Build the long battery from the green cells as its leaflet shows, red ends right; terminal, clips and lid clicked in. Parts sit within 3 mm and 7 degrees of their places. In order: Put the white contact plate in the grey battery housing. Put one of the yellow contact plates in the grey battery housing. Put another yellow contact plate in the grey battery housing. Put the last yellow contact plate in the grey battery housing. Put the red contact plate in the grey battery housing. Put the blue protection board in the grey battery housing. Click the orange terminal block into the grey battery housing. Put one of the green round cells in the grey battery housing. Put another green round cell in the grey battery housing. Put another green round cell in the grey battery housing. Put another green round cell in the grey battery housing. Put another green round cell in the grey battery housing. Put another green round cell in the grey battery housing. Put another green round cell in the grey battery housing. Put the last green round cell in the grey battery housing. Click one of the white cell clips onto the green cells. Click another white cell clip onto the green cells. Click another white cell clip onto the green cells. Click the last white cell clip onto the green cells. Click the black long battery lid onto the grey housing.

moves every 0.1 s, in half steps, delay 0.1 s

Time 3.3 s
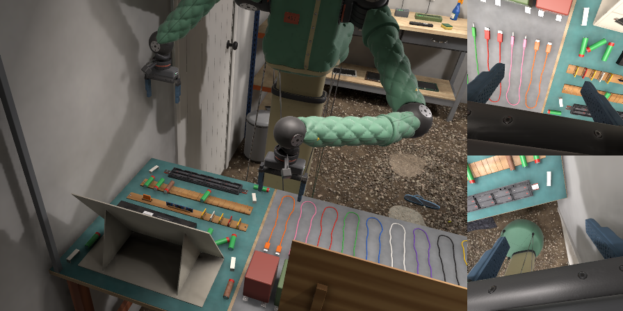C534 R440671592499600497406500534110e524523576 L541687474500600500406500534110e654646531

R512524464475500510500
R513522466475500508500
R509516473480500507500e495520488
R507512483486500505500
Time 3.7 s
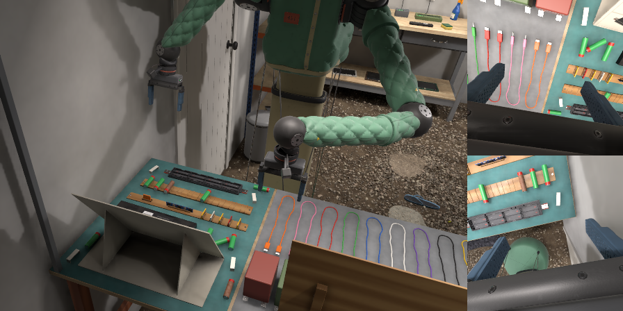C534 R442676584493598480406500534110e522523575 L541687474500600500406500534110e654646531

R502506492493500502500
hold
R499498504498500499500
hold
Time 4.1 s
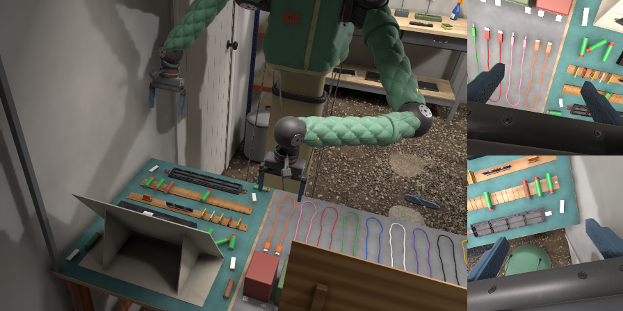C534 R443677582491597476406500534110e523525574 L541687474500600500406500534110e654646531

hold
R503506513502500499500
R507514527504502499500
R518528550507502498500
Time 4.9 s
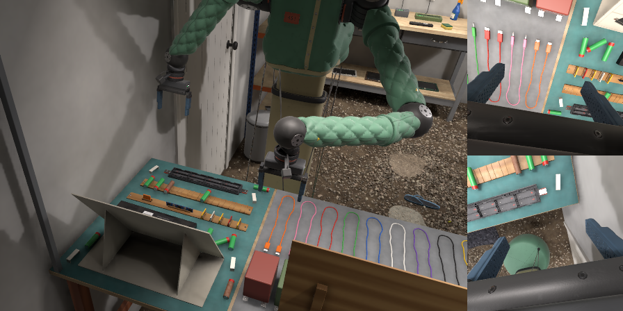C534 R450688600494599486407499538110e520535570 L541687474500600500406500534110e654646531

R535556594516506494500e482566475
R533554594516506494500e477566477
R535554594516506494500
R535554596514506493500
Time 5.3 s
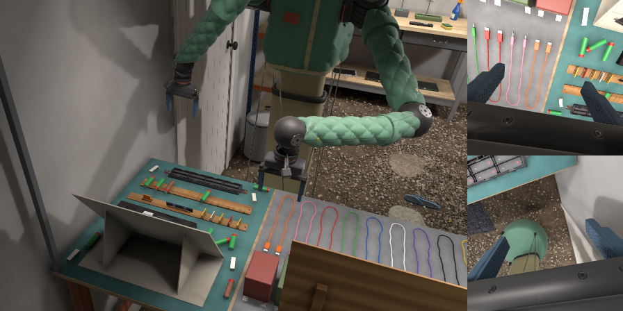C534 R456698616497600496409499541110e518545566 L541687474500600500406500534110e654646531

R535552596516506496500
R535554596516506496500
R533552594516506494500e491596485
R535554596516506494500
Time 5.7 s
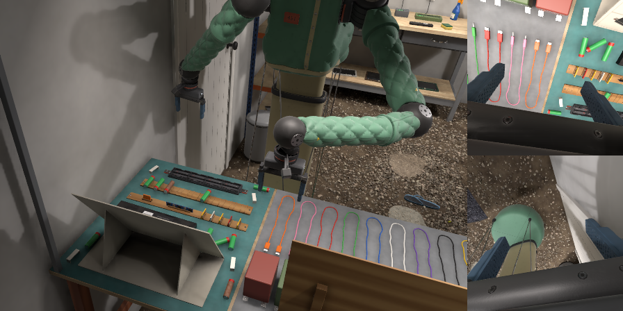C534 R463709635500600507411497545110e515563561 L541687474500600500406500534110e654646531

R534554592514506493500
R536554592514506493500e493600494 Le482500497
R533552594516506494500e502604499
R532550591516504496500e506598502
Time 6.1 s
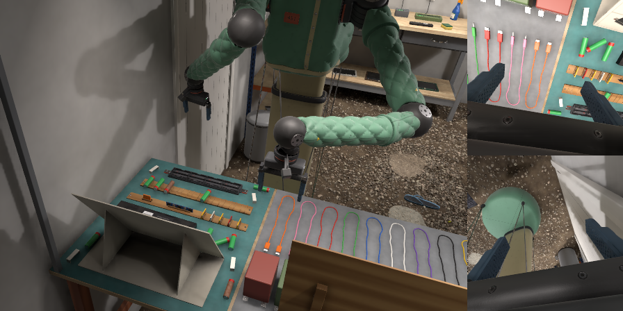C534 R470721653505598517412496548110e513586559 L541687474500600500406500534110e654646531

R531548587514504495500e500594506
R525538569509504496500e502572507
R517524546507504498500e507544506
R508510525
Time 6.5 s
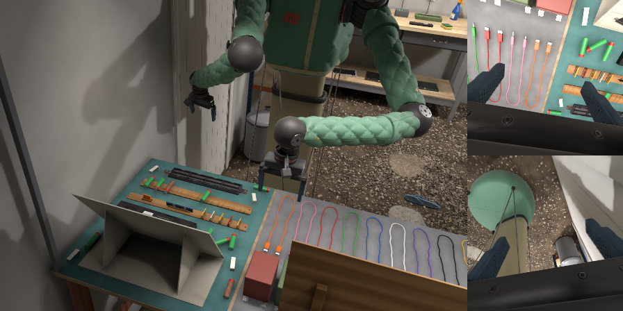C534 R476730669509596526414494550110e514608560 L541687474500600500406500534110e654646531

hold
hold
hold
R499500504
hold
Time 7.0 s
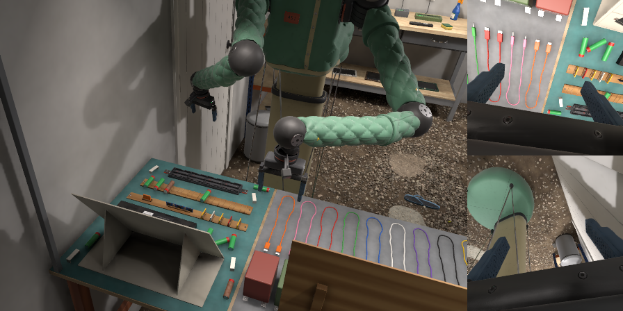C534 R476731670509596527414494551110e515611561 L541687474500600500406500534110e654646531

R498500508
hold
hold
hold
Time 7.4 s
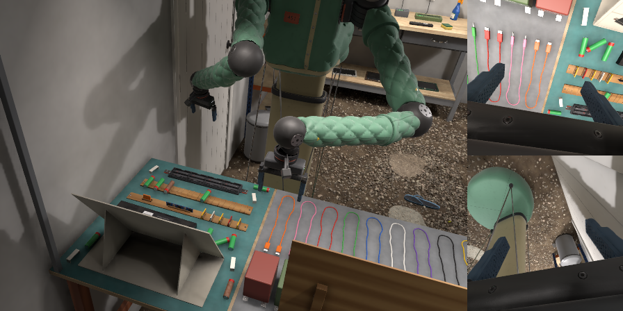C534 R476731671509596527414494551110e515612561 L541687474500600500406500534110e654646531

B500500499
B503502493
B507506481
L498498501 B512510468
R500500500501500498500 B516512456
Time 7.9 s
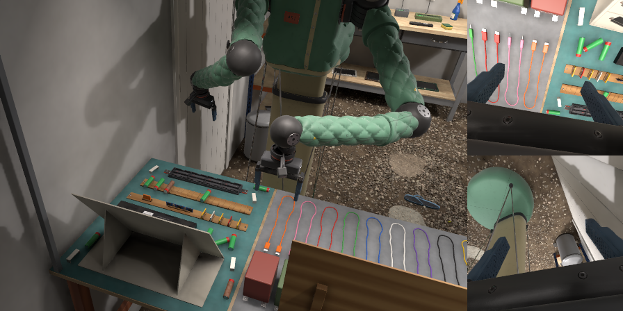C534 R477731673510596526416494554110e509612562 L535686474500600500407500537110e647646525

B520515444
B524518435
B527520427
B528521424
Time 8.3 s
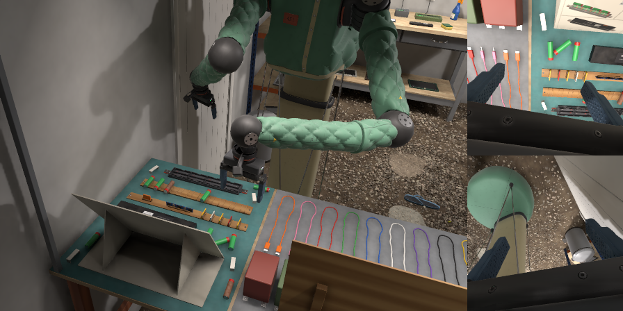C534 R478731680514596525424494565110e496611565 L507687474500600500413500550110e627646511

B530522419
B530522419
B529521422
B528520425
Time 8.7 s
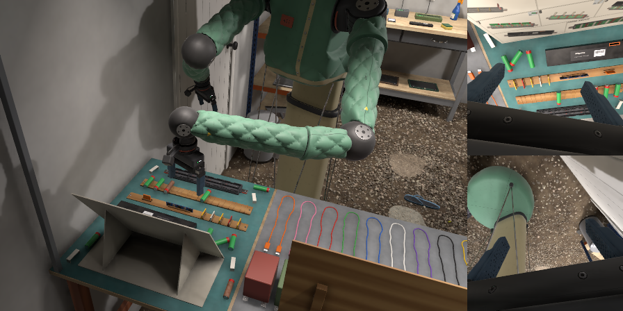C534 R482731690519596521440494580110e474612574 L465687483500600500427500568110e591646492

B525519431
B522517439
B518514452
B514511462
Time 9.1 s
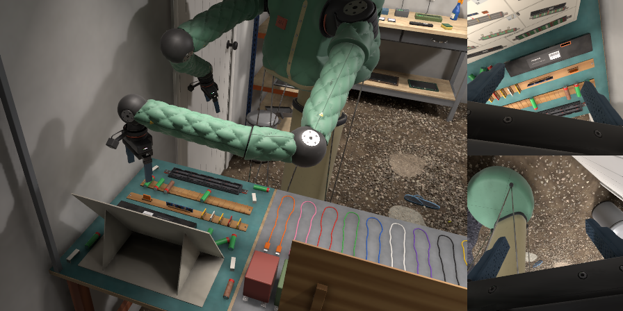C534 R487731698523596517457495590110e457612586 L430687499500600500441500581110e555645483

B509507474
B504503488
hold
hold
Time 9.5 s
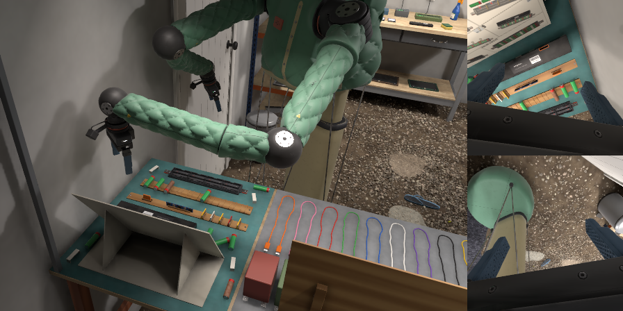C534 R490731701524596515465494593110e451612592 L417687507500600500448500585110e541645481

hold
hold
hold
L512506503500496500460
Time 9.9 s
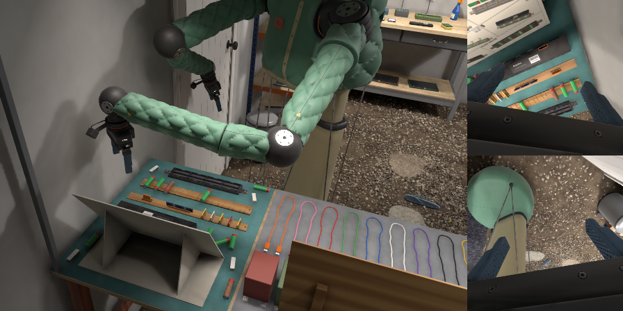C534 R490731702524596515465494593110e451612592 L417686507500600500448500586110e540646481

L530514506500492500460
L556532506500486500460
L579548506500480500460
L597562507500476500460
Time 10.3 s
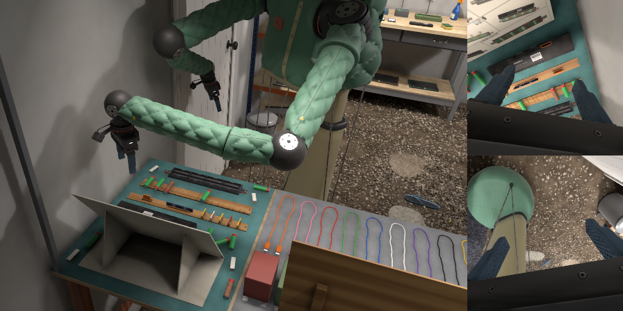C534 R490731701524596515465495593110e451612592 L422690508500600500444500583071e546648480

R501498502 L604566507500474500460
L604568507500472500460e586538487
L603570508500472500478
L603570508501472498500
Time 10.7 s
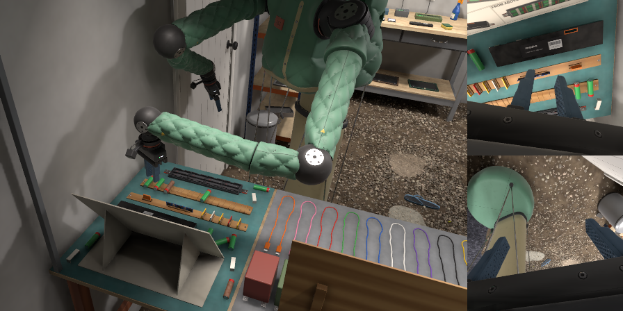C534 R490730701524596515465494593110e450612592 L443704509500600500429500571021e565657476

L603568508501472498500
L606568507500472500500
L606568507498474499500
L605568509501474498500
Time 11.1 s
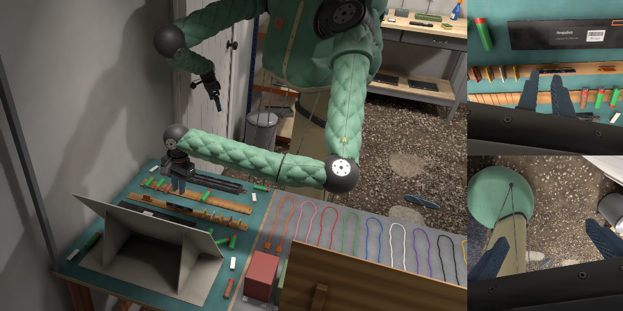C534 R490731701524596515465494593110e450612592 L464719510500600500417500555018e586664475

L597562509500474500500e580510502
L583554505500478500500
L567542505500482500500
L546530506501488498500
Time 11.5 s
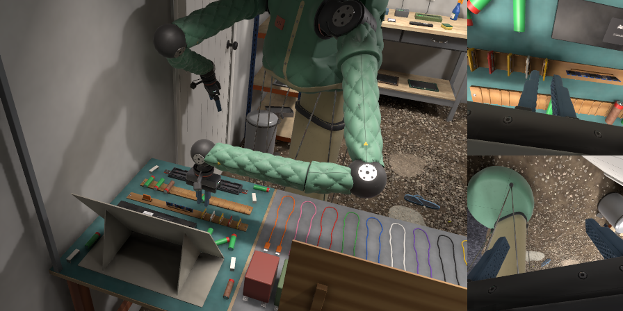C534 R490730701524596515465494593110e450611592 L485732511500600500408500539018e605666475

L530518504500492500500
L514506504500496500500
L505500503
hold
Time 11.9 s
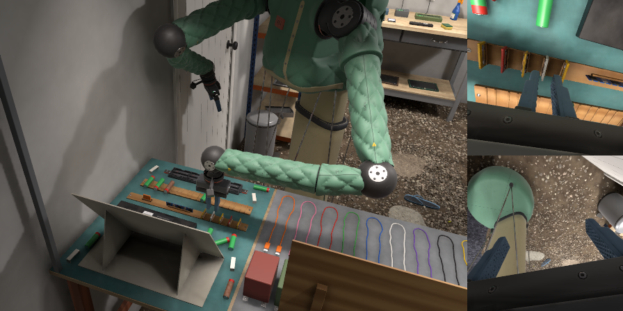C534 R490731701524596515465494593110e450611592 L491737511500600500406500533018e611666475

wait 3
L501496504
L500494506
hold
hold
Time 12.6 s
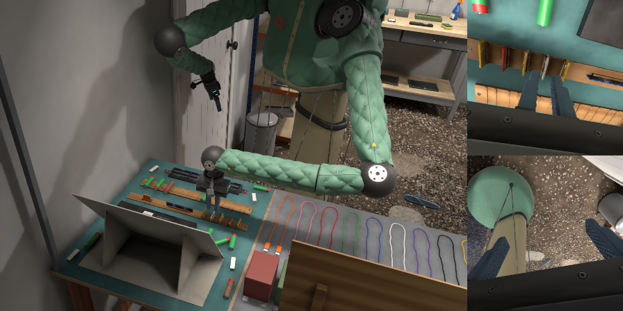C534 R490731701524596515465494593110e450611592 L491737512500600500406500533018e611667475

hold
L500516500
L501532498
L500538500
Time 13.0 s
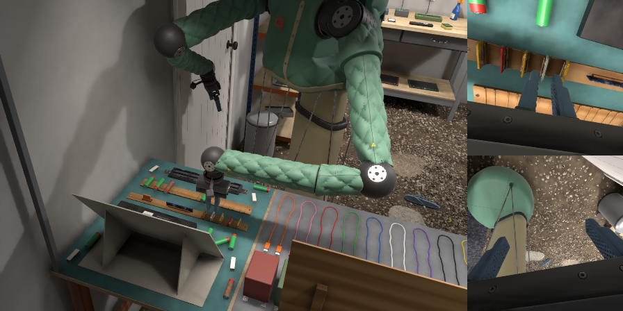C534 R490731701524596515465494593110e450611592 L491739511500600500406500533018e611667475

L500530500
L501518502
L501504502
hold
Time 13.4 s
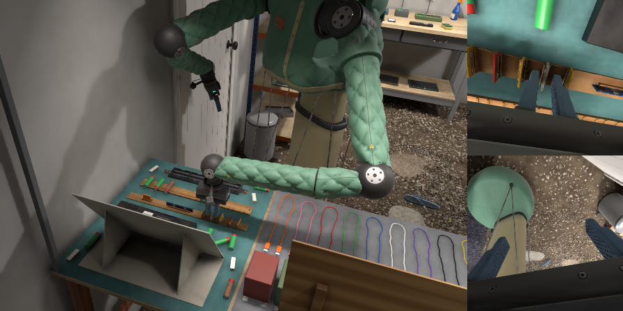C534 R490731701524596515465494593110e450611592 L491745511500600500406500533018e611669477

hold
L501496502498500501481
hold
L501498502500500500500
hold
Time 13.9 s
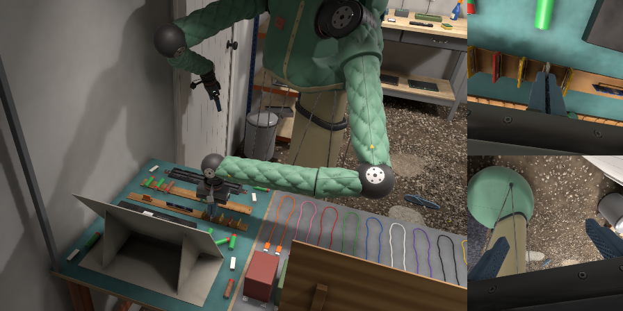C534 R490731701524596515465494593110e450611592 L491745511500600499406500533002e611669477

hold
hold
L501480502
L504462509
L519450532e501488490
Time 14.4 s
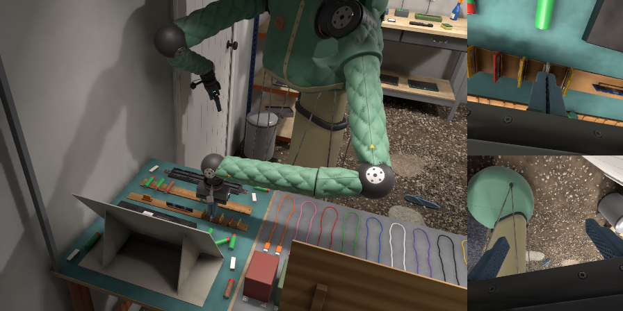C534 R490731701524596515465494593110e450611592 L491744511500600500406500533001e611669477

L536452561
L555466591
L568486613
L573500623
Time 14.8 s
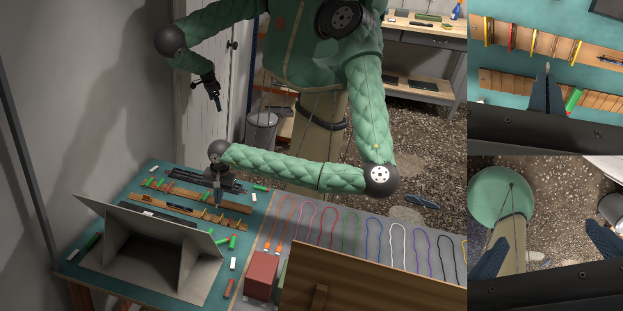C534 R490731701524596515465494593110e450611592 L498735522500600500406500533001e615668476

L570506620500502500500e516530525
L563508607e512528524
L555512591e508526523
L537514563
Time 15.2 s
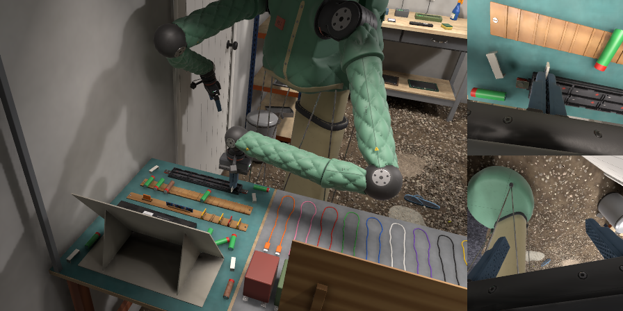C534 R490731702524596515465494593110e450611592 L512736545499600499406500534001e619673481

L521514537
L508508517
L504502507
hold
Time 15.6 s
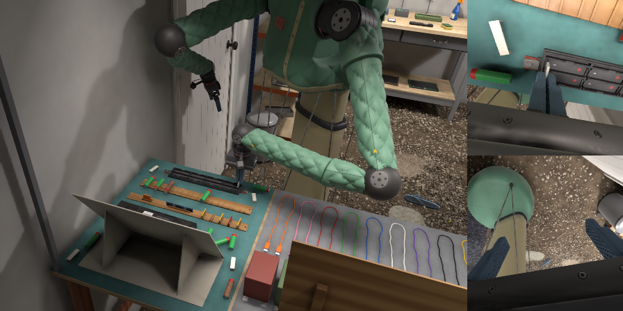C534 R490731701524596515465494593110e450611592 L517739554500600500406500534001e621677484

hold
L499512502500498500500
L500524500
L502530501
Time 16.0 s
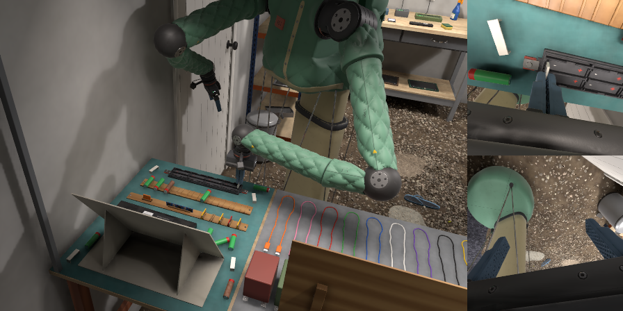C534 R490731701524596515465494593110e450611592 L517741554500600500406500533001e621677484

L501522502
L501514502
hold
hold
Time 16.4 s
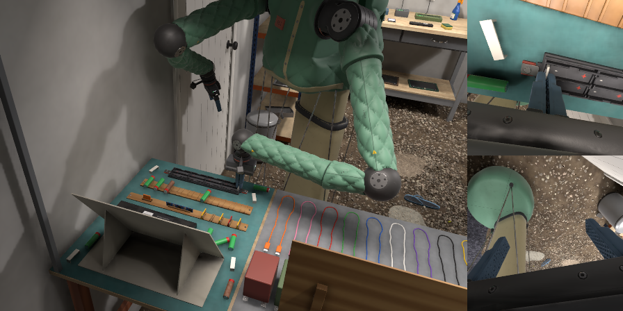C534 R490731701524596515465494593110e450611592 L517745554500600500406500533001e622678486

L501502502500500500516
hold
hold
L499498502
hold
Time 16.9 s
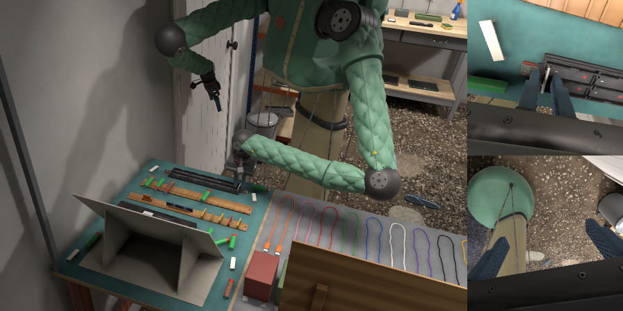C534 R490731701524596515465494593110e450611592 L517746554500600500406500533017e622678486

hold
hold
L501480502
L501464496
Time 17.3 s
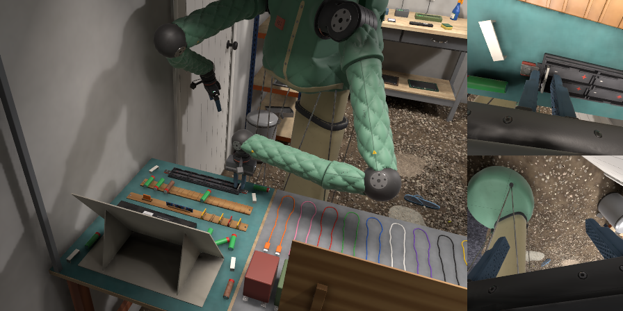C534 R490731701524596515465494593110e450611592 L517745554500600500406500533017e622678486

L498454467
L497458431
L496472396e521436452
L496486373
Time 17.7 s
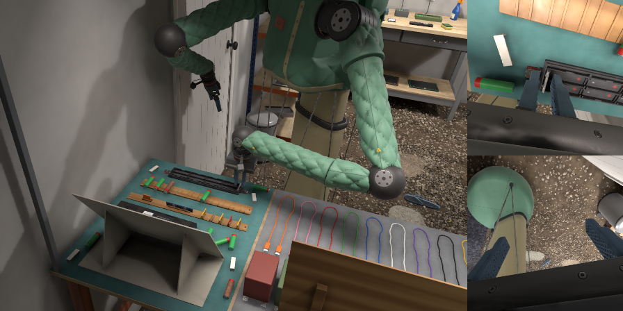C534 R490731701524596515465495593110e450611592 L517738547499600500406500533017e624673481

L495494360
L496496365
L496498381
L497498402
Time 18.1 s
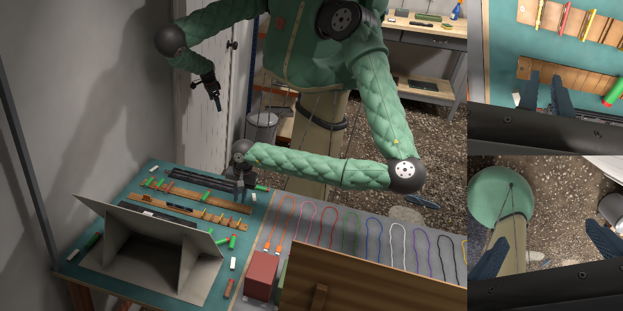C534 R490731701524596515465494593110e450611592 L516737519500600500406500533017e631659473

L497496431
L500496459
L501496482
hold
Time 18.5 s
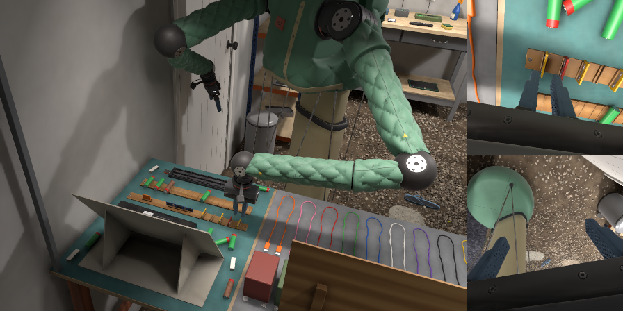C534 R490731701524596515465495593110e450611593 L515737504500600500406500533017e634653470

L499496502
hold
L499500502
L501516502
L503534503e486514507
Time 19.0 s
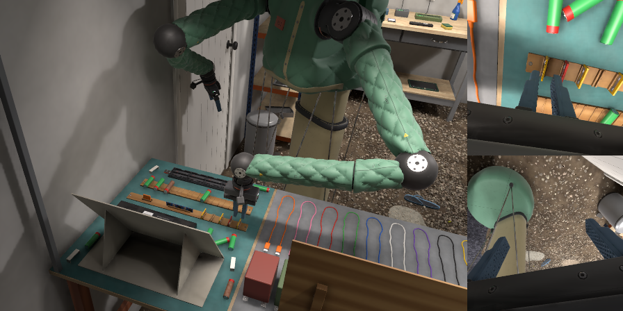C534 R490731701524596515465494593110e450611593 L515737503500600500406500533017e634653470

L501538502
L501532502
L501518504500502500500
hold
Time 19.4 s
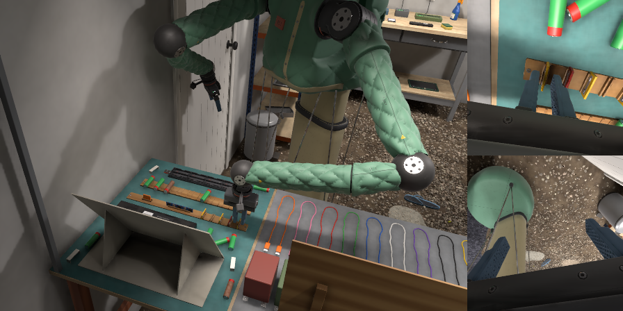C534 R490731701524596515465494593110e450611592 L515745503500600500406500533017e633655471

hold
hold
L501496502498500499482
hold
hold
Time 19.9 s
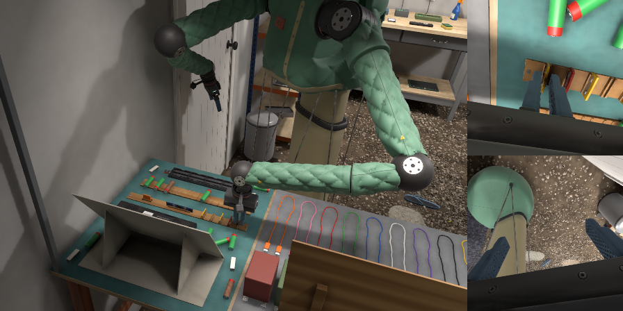C534 R490731701524596515465494593110e450611593 L515745503500600500406500534003e633656471

hold
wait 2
L501480502
L500464508
L492450529
